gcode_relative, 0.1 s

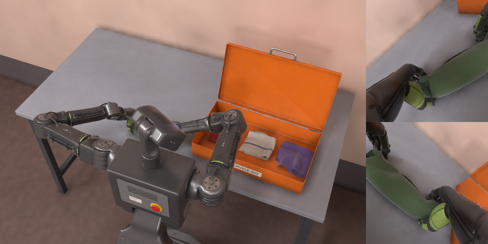R 403 107 15, 0 5 -100, 100 10 1, 46, tips 15 16 124, 21 76 126, 4 77 125, -13 74 122, -27 82 111. L 421 316 15, 0 -7 -100, -99 12 -1, 47, tips 15 -15 125, 21 -73 125, 4 -80 125, -12 -74 122, -27 -91 109. Base. Camera -748 -467 1562, 61 27 -74, 39 -92 -2

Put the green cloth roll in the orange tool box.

T1 G91 G1 X0.0 Y0.0 Z0.0 A0.0 B0.0 C0.0 S27.2
T1 M100 (thumb) 0.1 0.9 0.0
T1 M100 (index) 0.0 -2.2 0.0
T1 M100 (middle) 0.0 -1.3 0.0
T1 M100 (ring) 0.0 -1.5 0.0
T2 G91 G1 X0.0 Y0.0 Z0.0 A0.0 B0.0 C0.0 S39.1
T2 M100 (thumb) 0.0 -1.1 0.0
T2 M100 (index) 0.0 1.4 0.0
T2 M100 (ring) 0.0 1.6 0.0
